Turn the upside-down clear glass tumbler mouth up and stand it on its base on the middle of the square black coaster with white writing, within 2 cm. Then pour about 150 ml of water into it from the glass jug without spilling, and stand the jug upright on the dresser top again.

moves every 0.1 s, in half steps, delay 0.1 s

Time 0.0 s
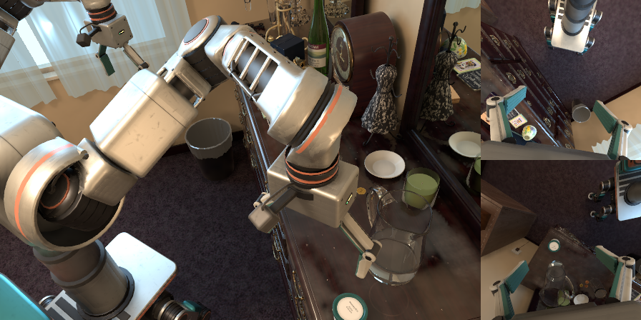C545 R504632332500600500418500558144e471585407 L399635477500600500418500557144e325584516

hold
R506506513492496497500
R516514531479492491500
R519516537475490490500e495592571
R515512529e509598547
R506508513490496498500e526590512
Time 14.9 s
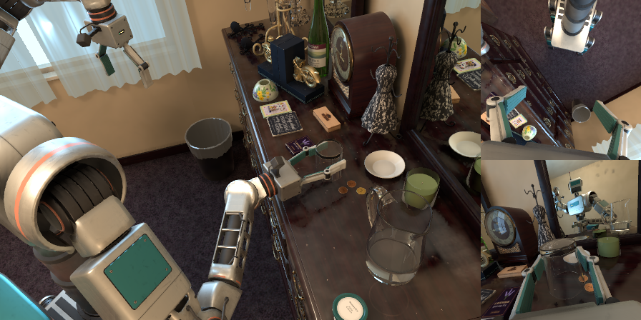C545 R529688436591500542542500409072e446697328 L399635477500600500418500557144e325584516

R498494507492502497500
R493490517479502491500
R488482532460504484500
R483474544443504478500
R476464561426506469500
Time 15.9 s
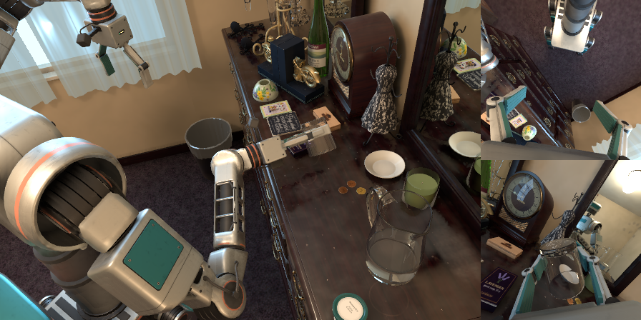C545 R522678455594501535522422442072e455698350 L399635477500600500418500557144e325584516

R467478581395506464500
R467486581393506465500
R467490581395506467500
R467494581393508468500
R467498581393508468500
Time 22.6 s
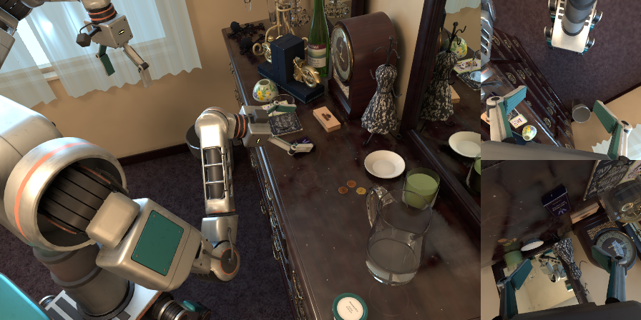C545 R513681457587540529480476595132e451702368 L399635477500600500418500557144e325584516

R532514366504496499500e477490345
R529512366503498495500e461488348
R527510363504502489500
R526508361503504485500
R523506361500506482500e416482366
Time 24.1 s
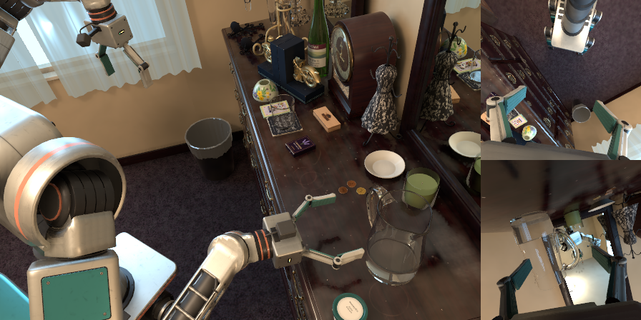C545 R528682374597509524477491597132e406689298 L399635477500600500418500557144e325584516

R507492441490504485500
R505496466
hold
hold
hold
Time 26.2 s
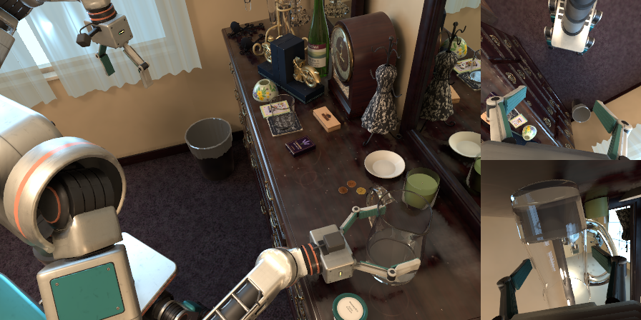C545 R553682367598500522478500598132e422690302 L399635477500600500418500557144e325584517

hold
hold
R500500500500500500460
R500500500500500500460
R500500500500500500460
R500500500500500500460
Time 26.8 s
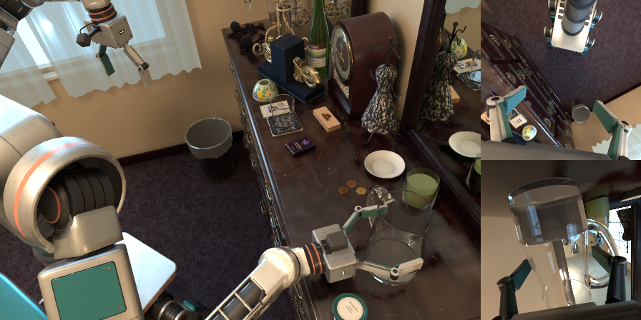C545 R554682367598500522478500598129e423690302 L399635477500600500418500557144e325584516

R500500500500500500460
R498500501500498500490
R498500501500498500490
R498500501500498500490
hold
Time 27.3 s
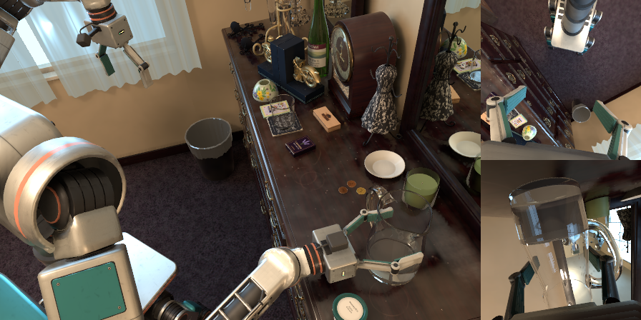C545 R554682367598500522478500598107e423690302 L399635477500600500418500557144e325584516

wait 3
R498496501
R498490501
R498480501
R498466501
R498454501e518478484
R500446503500500497500
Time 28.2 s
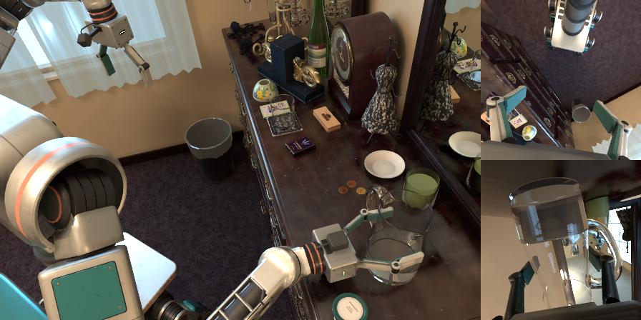C545 R554680367597501522478500597107e424687300 L399635477500600500418500557144e325584516

R498452501
R500464500
R498474501
hold
hold
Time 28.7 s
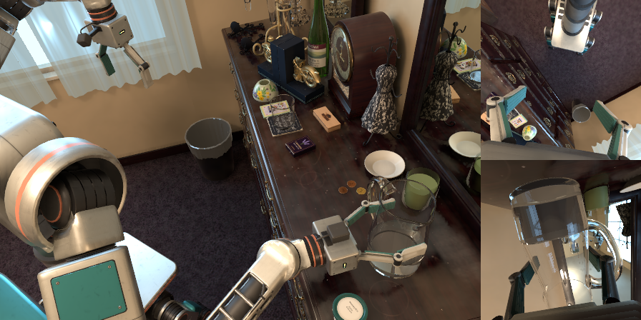C545 R554674367598501522478501598107e427684298 L399635477500600500418500557144e325584516

hold
hold
hold
hold
R497492500
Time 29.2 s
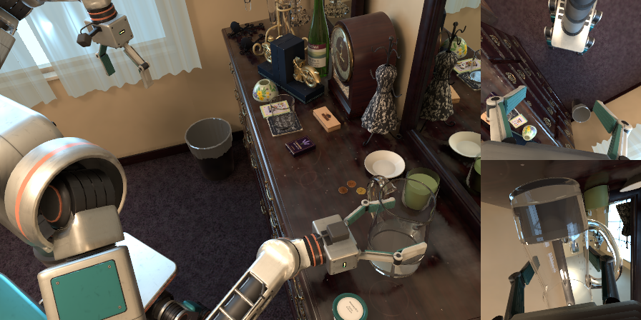C545 R554674367598500522478501598107e427684298 L399635477500600500418500557144e325584516

hold
hold
R492486509
R486482520
R474472541
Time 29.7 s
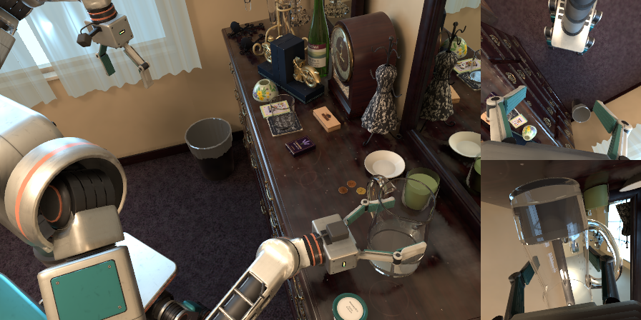C545 R554673367598501522478501598107e427684298 L399635477500600500418500557144e325584516

R463462561e517508514
R450456583
R440456599
R432464611e539528548
R429470620e538540559
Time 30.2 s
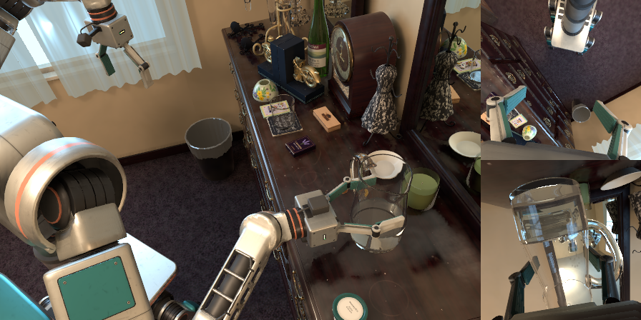C545 R545667381598501521479501598107e431685301 L399635477500600500418500557144e325584516

R424476624503496497500e536546575
R424480626e532550586
R423484628e527554598
R421484626502496499500e521558609
R420484628503494500500e510560618
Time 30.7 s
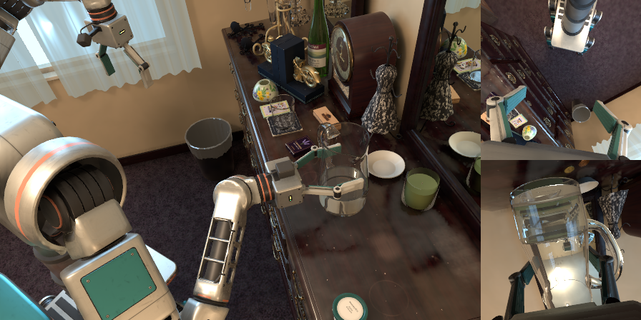C545 R529664409598500522478501598107e439697321 L399635477500600500418500557144e325583516

R416484626504492502500e498558623
R413484626507490502500e485554624
R410486623508490501500
R409486621510488502500
R408488620510488502500
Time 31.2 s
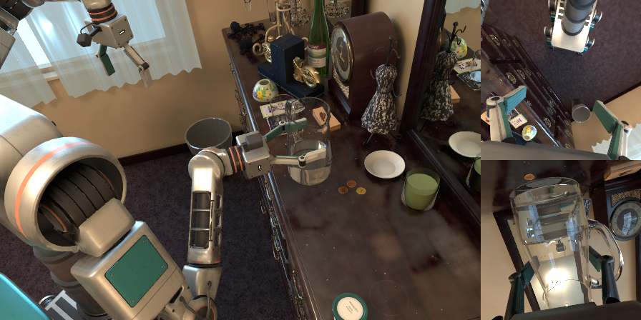C545 R514663431597501526474498597107e437707342 L399635477500600500418500557144e325584516

R408488620510488502500
R408488620510488502500e448524614
R408488620511488504500
R408488620510486505500
R411490620511484506500
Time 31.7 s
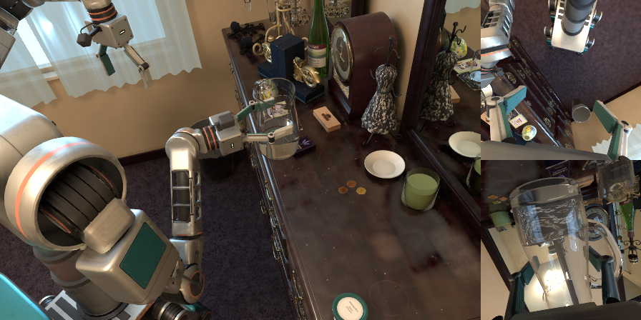C545 R496662455594501533467491594107e427713365 L399635477500600500418500557144e326584516

R416494623515482508500
R424498626519478513500
R431502631523474517500
R438506633525470520500
R445510635528468523500
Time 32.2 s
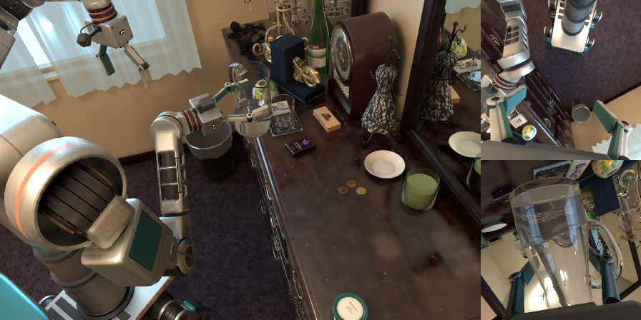C545 R481662480589504546456478587107e420712383 L399635477500600500418500557144e325584516

R448510635529466525500e513482552
R449512634531466526500
R457514625531468529500
R468516610531472529500
R487520586532476533500
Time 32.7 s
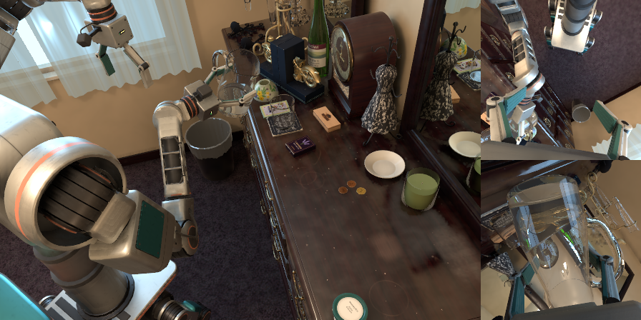C545 R471666507576507565445454569107e423708394 L399635477500600500418500557144e325584516

R504526565531482536500
R521530543531486539500
R534532527533490541500
R540532516531494539500
R538528510527496535500e502502493
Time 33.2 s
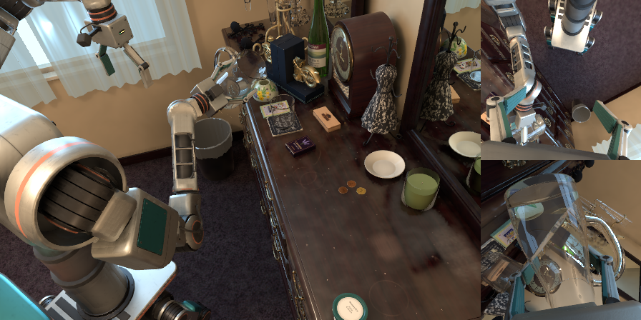C545 R473672519566509575452429551107e426707396 L399635477500600500418500557144e325584516

R529520506522496529500e499502496
R520512504516496521500
R511504501510498515500
hold
hold
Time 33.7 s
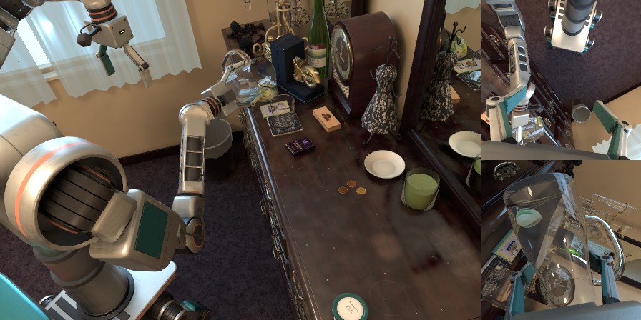C545 R478677521563510577462417541106e427707395 L399635477500600500418500557144e325584516

hold
hold
R499494498504500505500
hold
R500492497505500506500
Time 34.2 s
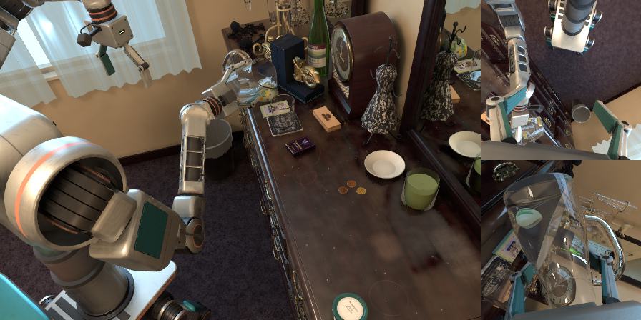C545 R478677521563510577463417541106e427707395 L399635477500600500418500557144e325584516

R500492497508500509500
R502490496510500515500
R502488496513500518500
R502486496514500519500
R502486496514500519500
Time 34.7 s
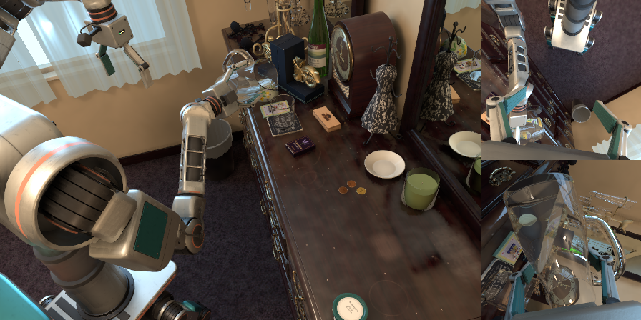C545 R479676520562511578469413537106e426707395 L399635477500600500418500557144e325584516

R502488496514500519500
R503488495514500519500
R502488496516500521500
R502486496516502521500
R502486496514502519500
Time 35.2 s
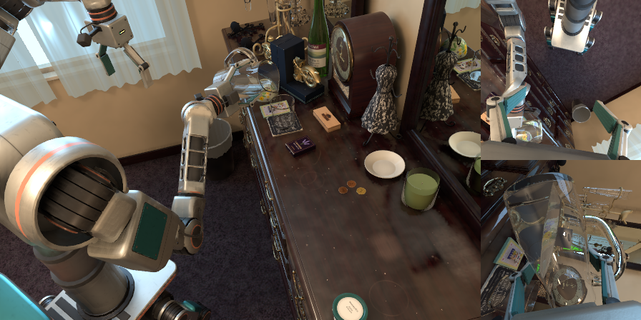C545 R479675520560512579480407530106e426707395 L399635477500600500418500557144e325584516

R503486495514500519500
R502488496514500519500
R502488496514500517500e487502503
R500490497512500514500e487502503
R500490497509500511500e490502504
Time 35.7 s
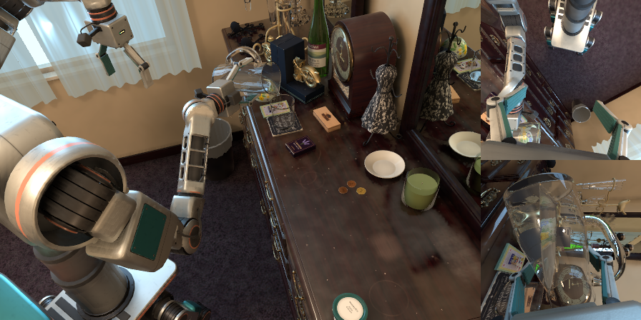C545 R480673519559512580491403522106e424707396 L399635477500600500418500557144e325584516

R500492497e494500502
hold
hold
hold
hold
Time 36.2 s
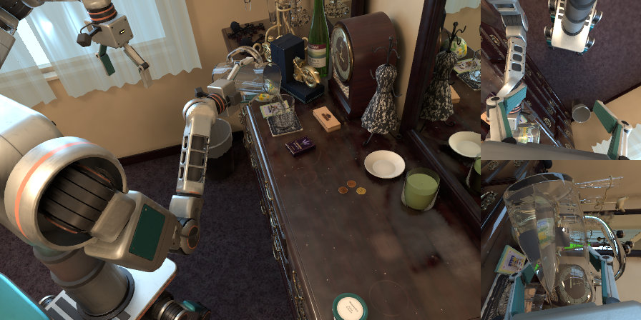C545 R480673519559512580493402520106e423707396 L399635477500600500418500557144e325584516

hold
R499494498
hold
hold
hold
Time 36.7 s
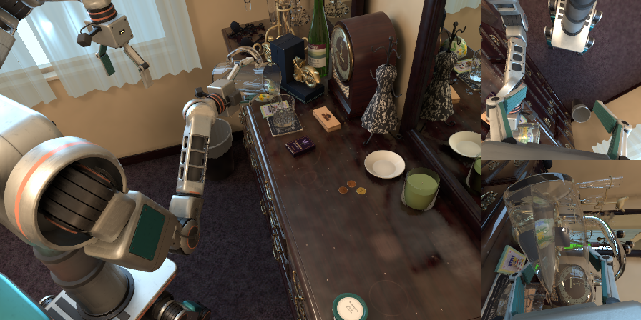C545 R480673519559512580493402520106e423707396 L399635477500600500418500557144e325584516

hold
hold
hold
hold
hold
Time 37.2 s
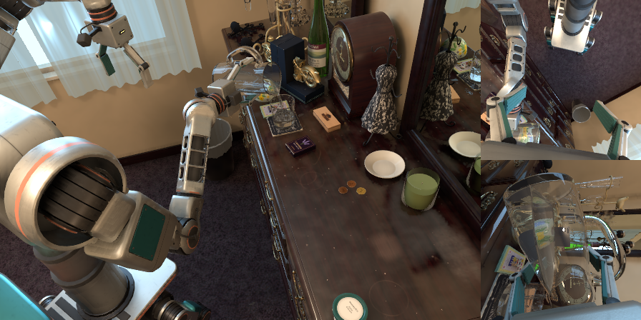C545 R480673519559512580493402520106e423707396 L399635477500600500418500557144e325584516

hold
hold
hold
hold
hold
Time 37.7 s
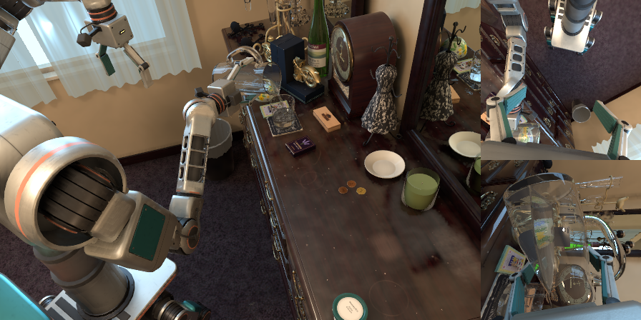C545 R480673519559512580493402520106e423707396 L399635477500600500418500557144e325584516

hold
hold
hold
hold
hold
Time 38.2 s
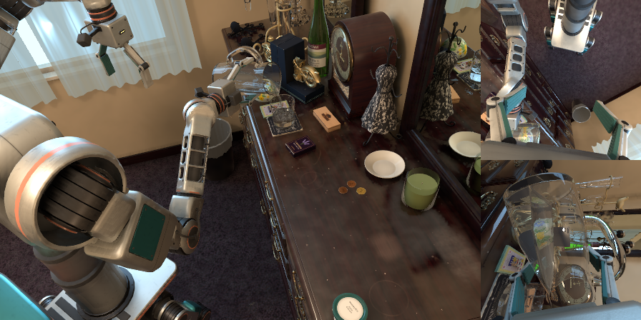C545 R480673519559512580493402520106e423707396 L399635477500600500418500557144e325584516

hold
hold
hold
hold
hold
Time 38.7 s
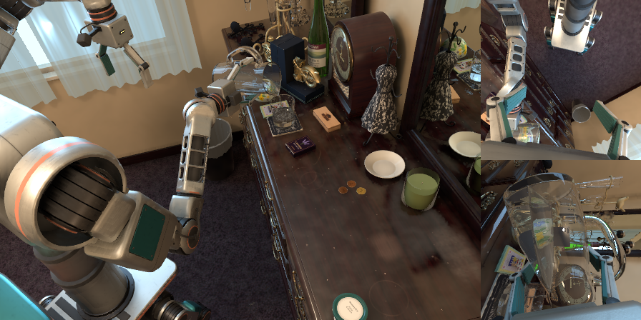C545 R480673519559512580493402520106e423707396 L399635477500600500418500557144e325584516

hold
hold
hold
hold
hold
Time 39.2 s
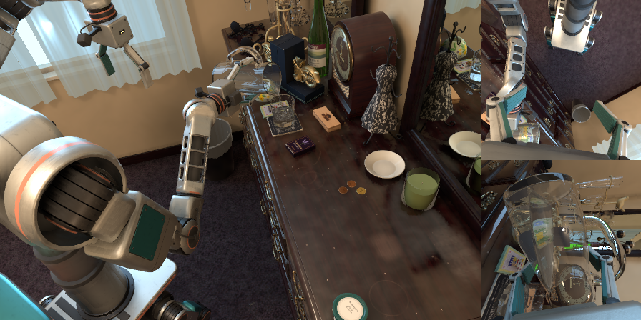C545 R480673519559512580493402520106e423707396 L399635477500600500418500557144e325584516

hold
hold
hold
hold
hold
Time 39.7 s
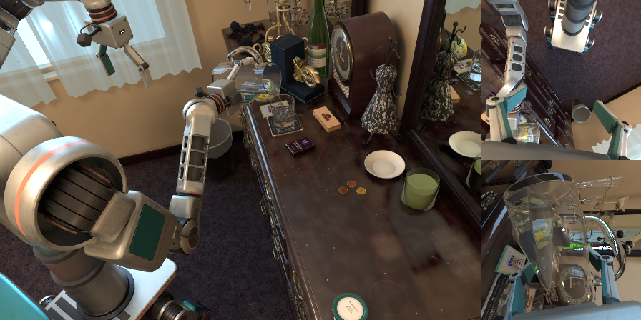C545 R480673519559512580493402520106e423707396 L399635477500600500418500557144e325584516

hold
hold
hold
hold
hold
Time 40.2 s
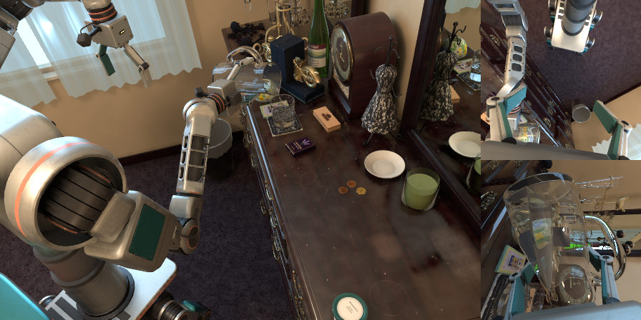C545 R480673519559512580493402520106e423707396 L399635477500600500418500557144e325584516

hold
hold
hold
hold
hold
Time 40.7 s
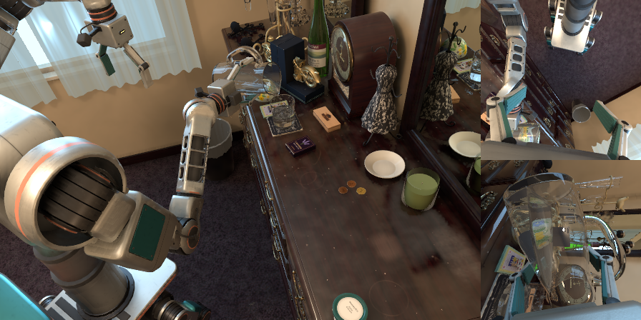C545 R480673519559512580493402520106e423707396 L399635477500600500418500557144e325584516

hold
hold
hold
hold
R497496500500500500500
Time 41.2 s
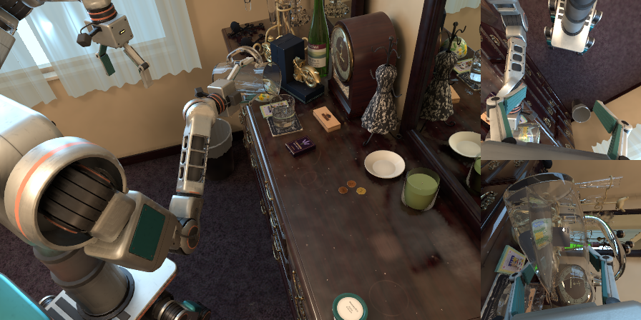C545 R480673519559512580493402520106e423707396 L399635477500600500418500557144e325584516

R497500500497500497500
R496506501495500491500
R494510502491500487500
R493512501487500479500
R491512502482500473500
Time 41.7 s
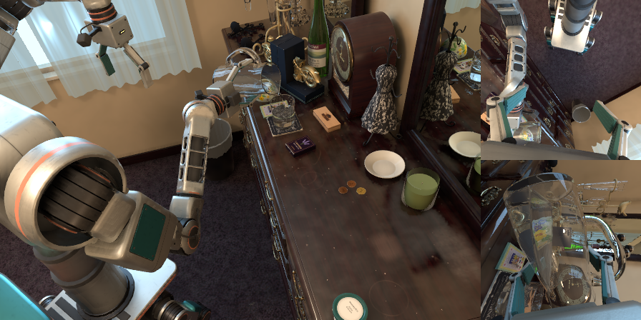C545 R480675520560512579487404525106e424707396 L399635477500600500418500557144e325584516

R490506501479500470500
R487498500478500469500e511498498
R483484496477502467500e507498502
R475472493476502466500e505498506
R464458486474504464500e499496508
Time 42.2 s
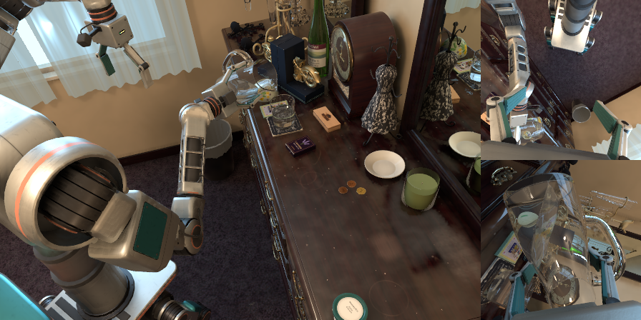C545 R478676520563511577465415540106e426707395 L399635477500600500418500557144e325584516

R457450481474506464500e495496512
R458448470474508467500e489498509
R468450457474512467500e488502505
R486456435474516470500e486508493
R505462414474520473500e484512482
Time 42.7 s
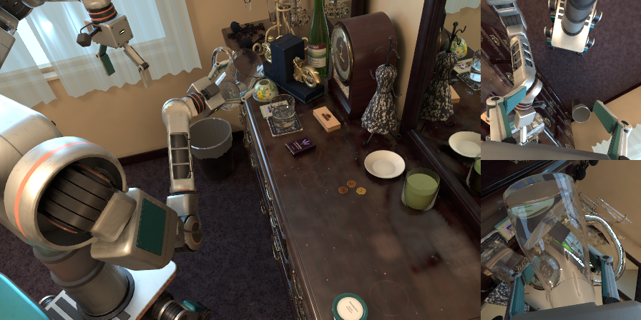C545 R471668514569509571448437558106e425707396 L399635477500600500418500557144e325584516

R523468393473526475500
R537472375475530477500
R545476366475532477500
R548478363475534477500
R551480363476532478500
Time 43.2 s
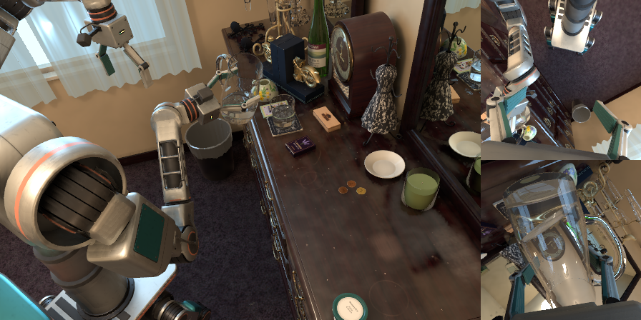C545 R476663492582508556451461578106e423710390 L399635477500600500418500557144e325584516

R555482365477532480500e489518441
R562486367481528484500e503516434
R570490370484524487500e517512425
R579496374487518491500e532506412
R584498377491516492500e542500402
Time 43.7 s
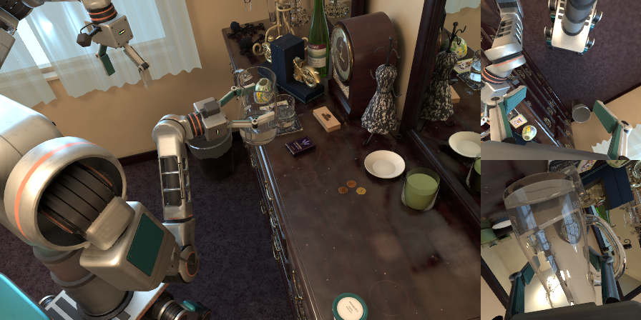C545 R488661466592505539463479590106e423713378 L399635477500600500418500557144e325584517

R588500379492514494500e549494397
R589498380493514495500e552488395
R588498382492512497500e552480392
R588498382492512497500e548472387
R586498383492512497500
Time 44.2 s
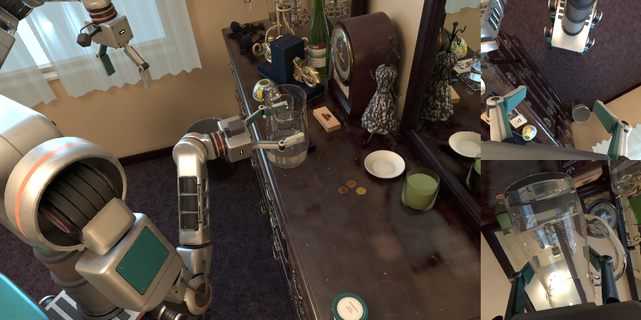C545 R506662442595503531469487594106e433711357 L399635477500600500418500557144e325584517

R585498381493512495500
R582500381495510497500
R581502380496508498500e518448374
R578502377496506498500e505442374
R576504376499506498500e493440376
